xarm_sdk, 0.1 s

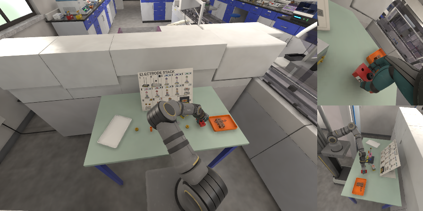R 466 -217 45, 0 0 -100, 21 -98 0, 30, tips 13 18 104, 19 60 105, 5 60 105. Base. Head -8 48. Camera 19 148 762, 66 -9 -74, -14 -99 0
arm.set_servo_cartesian([466.2, -217.3, 45.2, 179.9, 0.3, 12.0])
arm.set_gripper_position(315)
arm.move_thumb(12.8, 17.7, 104.3)
arm.move_index(19.3, 60.3, 105.1)
arm.move_middle(4.6, 60.1, 105.0)
base.move(0.0, 0.0, 0.0)
head.move(-7.9, 48.0)

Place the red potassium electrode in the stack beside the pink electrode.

arm.set_servo_cartesian([469.6, -197.3, 116.7, 179.9, 0.3, 26.6])
arm.set_gripper_position(161)
arm.move_thumb(16.1, 49.6, 92.2)
arm.move_index(17.8, 44.0, 100.6)
arm.move_middle(4.4, 44.1, 98.9)
base.move(-0.2, 0.1, 0.0)
